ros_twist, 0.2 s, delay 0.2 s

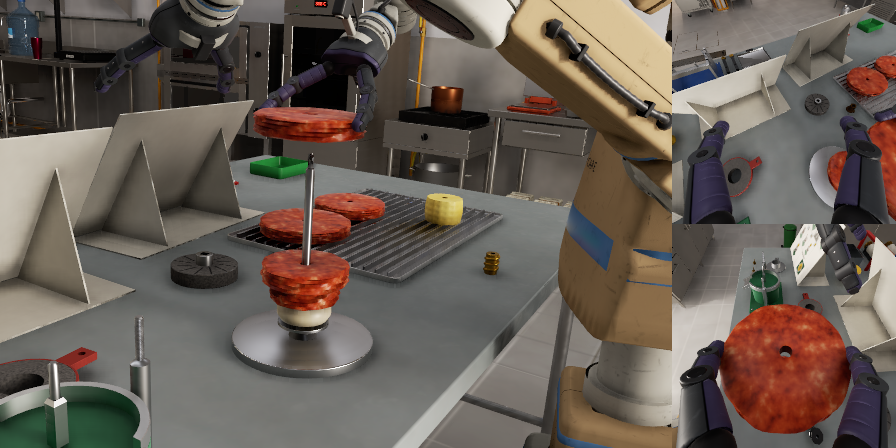R 455 120 1163, 25 73 -64, 95 -32 0, 126, tips 0 -76 144, 0 79 143. L 600 228 1197, 62 -50 -61, -62 -78 0, 126, tips 0 75 146, 0 -74 147. Base. Camera 159 936 1267, 29 -92 -27, -95 -31 6

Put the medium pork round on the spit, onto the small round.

right_twist: {linear: {x: -0.007, y: -0.006, z: -0.041}, angular: {x: 0.00, y: 0.00, z: 0.00}}
right_gripper: {position: 0.123}
right_thumb: {thumb_x: 0.000, thumb_y: 0.000, thumb_z: 0.000}
right_index: {index_x: 0.000, index_y: 0.000, index_z: 0.000}
left_twist: {linear: {x: 0.000, y: 0.002, z: 0.000}, angular: {x: 0.00, y: 0.00, z: 0.00}}
left_gripper: {position: 0.126}
left_thumb: {thumb_x: 0.000, thumb_y: 0.000, thumb_z: 0.000}
left_index: {index_x: 0.000, index_y: 0.000, index_z: 0.000}
cmd_vel: {linear: {x: 0.000, y: 0.000}, angular: {z: 0.00}}
